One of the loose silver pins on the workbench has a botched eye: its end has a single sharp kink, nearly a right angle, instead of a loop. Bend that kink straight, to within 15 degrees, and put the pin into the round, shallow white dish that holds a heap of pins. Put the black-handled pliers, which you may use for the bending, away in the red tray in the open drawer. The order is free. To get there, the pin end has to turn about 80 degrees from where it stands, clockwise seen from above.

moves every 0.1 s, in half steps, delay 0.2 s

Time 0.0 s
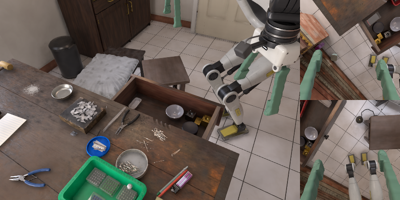C545 R517596465500600500475500597124e524504537 L563596348500600500475500597124e634500360

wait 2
L500500500
L500502500503502501500
L500502500504502502500
L500504500505502504500
L500504500506502503500
L500506500508504505500
L498508501509506507500
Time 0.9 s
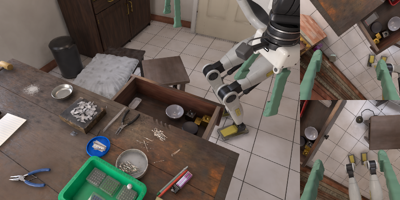C545 R517596465500600500475500597124e524504537 L563597348498600504476496597124e636502359

L499508503510506506500
L499508503511506507500
L498510504512508509500
L497512502513508511500
L495512503514508512500
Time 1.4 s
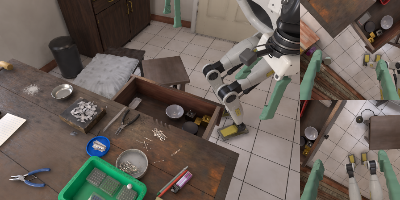C545 R517596465500600500475500597124e524504537 L562599349492599514483485597124e640508355

L494512506516510511500
L492512507517512513500
L491514508516514516500
R500500500 L490516511517514518500
L488516512518514519500
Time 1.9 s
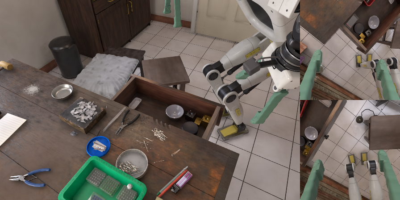C545 R517596465500600500475500597124e524504537 L560602350482594530496469595124e646517349

L485516514519516521500
L481516516518516522500
L478516518519518524500e510562478
L477516520518518527500e506568478
L474514522519518528500e502568480
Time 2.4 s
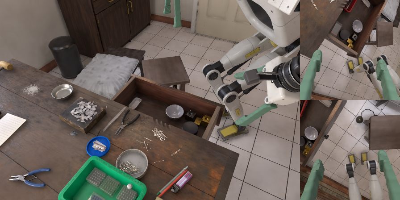C545 R517596465500600500475500597124e524504537 L555607355470580551520453586124e650532343

L470512525517520529500e498568480
L468514528518522531500e493572481
L466514532519522533500e492572482
L462512534518520534500e485574486
L458506539517520536500e481574488
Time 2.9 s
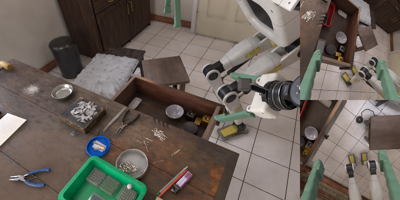C545 R517596465500600500475500597124e524504537 L548610361462562569547449572124e649551338

L456504543516522539500
L455504545516522539500
L453502546516522539500
L451500550516520542500e454568497
L447500552514520543500e449556500
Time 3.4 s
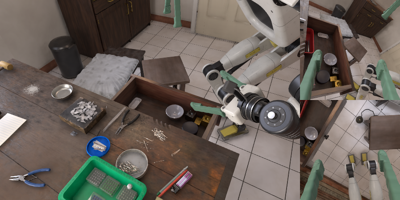C545 R517596465500600500475500597124e524504537 L537612373461536585576462552124e640572336

L447498555513518541500e442554500
L441498558509518539500
L440502556505516536500
L439504555502512531500
L442506551499510526500
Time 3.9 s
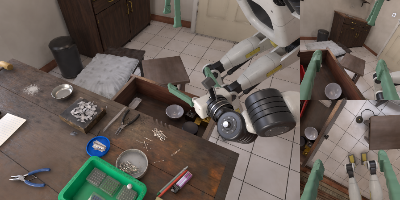C545 R517596464500600500475500597124e524504537 L522611388468513594594490533124e623586337

L443510545493508520500
L445512540489506516500
L446514534485506514500
L448514531482506513500e441480510
L449514528481504511500
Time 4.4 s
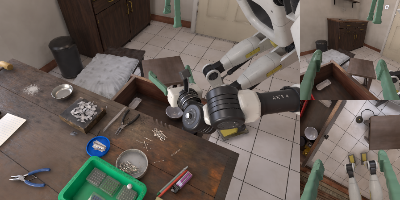C545 R517596465500600500475500597124e524504537 L506614401474513596596510525124e604590341

L453512526478504511500
L453510523476506510500
L454508520475506508500
L456506517475506508500
L459504513474506511500
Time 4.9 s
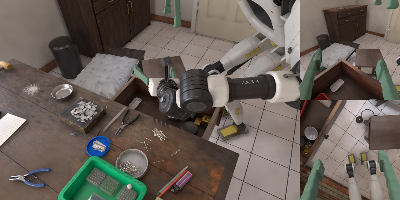C545 R517596464500600500475500597124e524504537 L493617407477530593596524516124e588582345

L458502508472506512500
L461500505471508510500
L464498503468508509500e457442521
L467498499468508509500e462442522
L471496494468508509500e465444523
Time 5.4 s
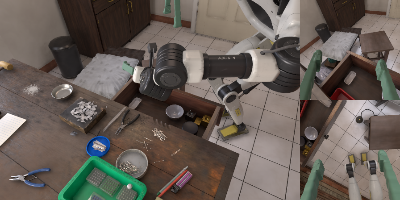C545 R517596465500600500475500597124e524504537 L483618409480550584593536501124e574570351

L475496489469508507500e467448527
L478498487468508505500e467444527
L482500485467510503500
L489502481466510502500
L494504478467510499500
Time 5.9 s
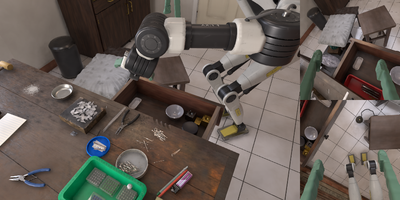C545 R517596465500600500475500597124e524504537 L476617406483573566590539480124e565556358

R500500500 L499506475468510498500e476448535
L503504473470510497500e480446533
L509504472472508496500
L508500470472508496500
L508498467474506495500
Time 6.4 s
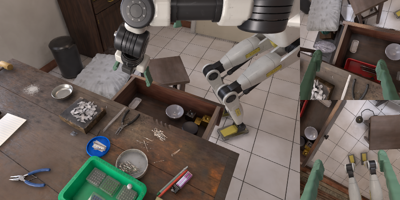C545 R517596465500600500475500597124e524504537 L477618399490589545588529463124e559543367

L508496467475506494500
L509494464476506495500e489462532
L509492464476504495500e493462527
L509488464479502496500e494470525
L508486467481502495500e494472525
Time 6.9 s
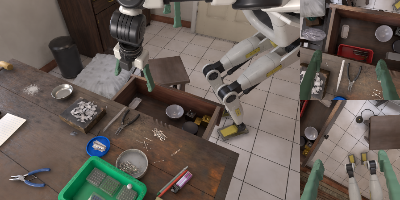C545 R517596465500600500475500597124e524503537 L478617390495596527587517454124e556533375

L507484468482502497500
L506484471482502497500
L506484471485502498500
L505482474486502496500
L506484475487502498500
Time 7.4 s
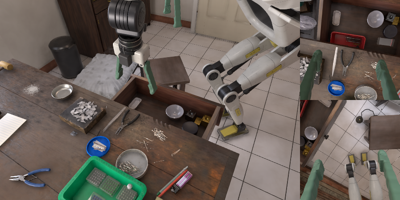C545 R517596465500600500475500597124e524504537 L480613382498599511587507451124e555527380

L504486479489500497500
L503488482490500499500
L502490487493500500500
L503490489495500499500e502486511
L502494492495500499500
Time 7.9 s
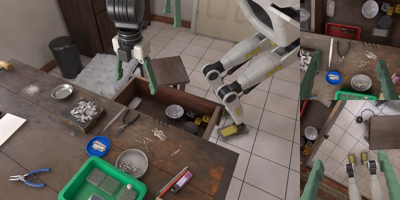C545 R517596465500600500475500597124e524504537 L481609377499600502586502450124e554524383

L501496497
hold
hold
hold
R500510500e496510500 L500510500e497516495
R498524501e488528500 L500526500e493538488
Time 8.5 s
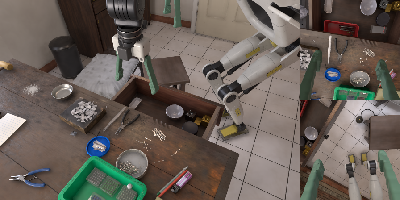C545 R517596464500600500475500597124e524504537 L482608375500600500586500450124e554523384

R497542499e483546499 L499544498e492554482
R497552499e476558498 L496554498502500499500e493556481
R499556498e472564496 L499556498e496550481
R500546500e476558498 L500546500e498542485
R500538500e480552498 L500538500e499538487
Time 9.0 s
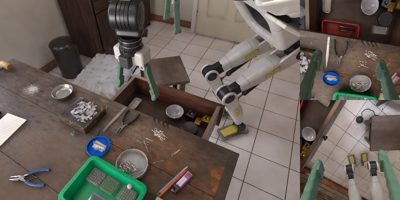C545 R516606464500600500474500597124e519516537 L481618375501600501586500450124e553535380

R500534500e483550499 L500534500e500534488
R500542500502500499500e480556498 L500540500e501538486
R501542502e479558496 L500542500e500540484
R500536500500500500500e480552498 L500534500e502534485
R502520499e488540500 L503518501498500501500e504524491
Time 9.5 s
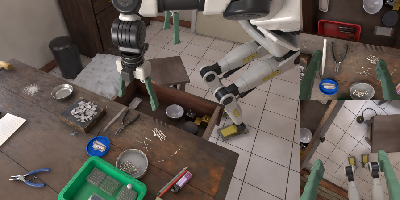C545 R516618465500600500474500597124e513531536 L481630375501600500586500450124e553546376

R503506501e495524499 Le504512495
L503498501
hold
hold
hold
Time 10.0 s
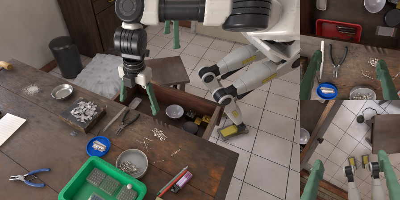C545 R517621465500600500475500597124e512537536 L482633375500600500586500450124e554549374

L494504497500500500493
L489506493500500500475
L480512486
L471518482498500501460e477510523
L466520478498500501465
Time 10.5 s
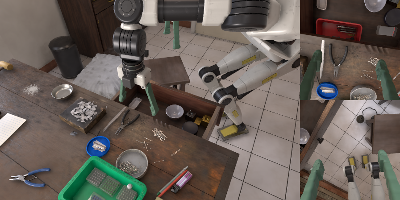C545 R517621465500600500474500597124e512537536 L479634374500600500586500450113e551550376

L463518477499500503460
L462518476499500503472
L464520475497500502468
L463520477
L467518480498498501484
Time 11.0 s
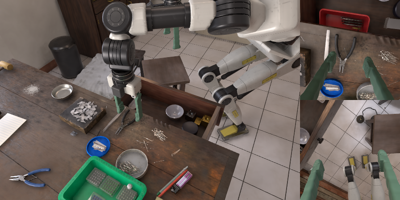C545 R517621464500600500474500597124e512537536 L471639368499600499586501450054e542557385

L476514484e474524531
L484508489498500501500e489510516
L491502493e494504506
Le498500501
hold
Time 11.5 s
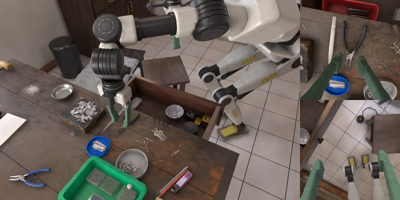C545 R517621464500600500474500597124e512537536 L465642364499600498587500450032e536563393

hold
hold
hold
L501508502
L501516502
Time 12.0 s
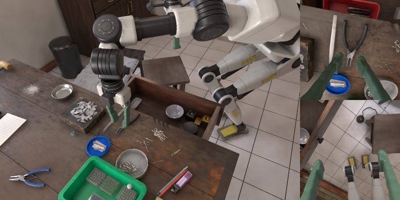C545 R517621464500600500474500597124e512537536 L464642364498600498587500450032e536563393

L501528502
L501534502
R500500500 L503532501
L500522500
L500514500
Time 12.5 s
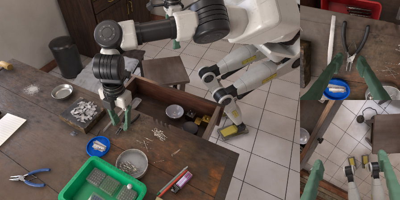C545 R517621464500600500474500597124e512537536 L465648364498600498587500450032e537565389

L498514501
hold
L500514500
hold
hold
L500510500500500500490
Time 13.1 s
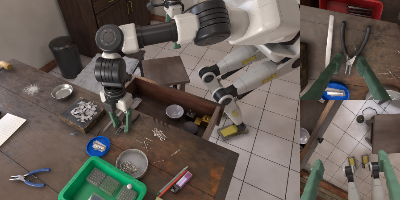C545 R517621465500600500474500597124e512537536 L465650364498600498587500450032e537565389

L500508500500500500490
L500506500500500500490
L497506502501502502476
hold
hold
hold
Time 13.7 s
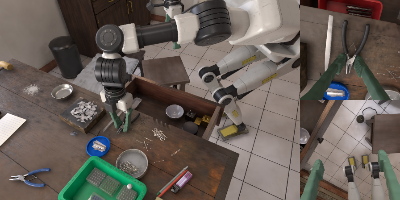C545 R517621465500600500475500597124e512537536 L465650364498600497586500450017e537565388

hold
L497498502
L499492503500498500500
L502484508500494500500
L507476512501490502500
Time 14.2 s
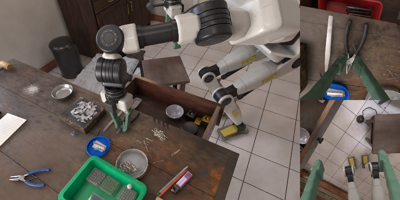C545 R517621465500600500474500597124e512537536 L465650365498600498586501450015e537564388

L511478519501482502500
L514484524501476502500
L516490530501470502500
L515494533502464503500
L515498533502464503500
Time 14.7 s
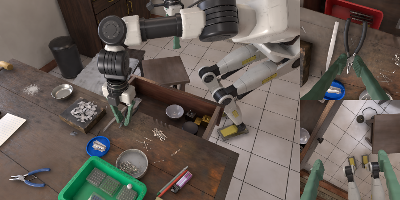C545 R517621465500600500474500597124e512537536 L468645370496600497594502467000e542559383

L508500518501478502500
hold
hold
L499500498500504500510
L498502497501508497516
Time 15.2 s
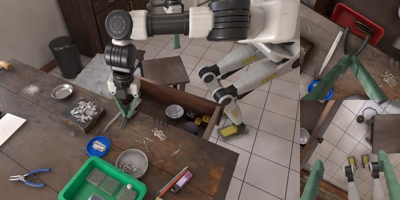C545 R517621465500600500474500597124e512537536 L470644374495600497599504484000e545559379

L494502494502514496500
L492504495502518496524
L493506492502520496500
L493506492501520495505
L494504494500514496500
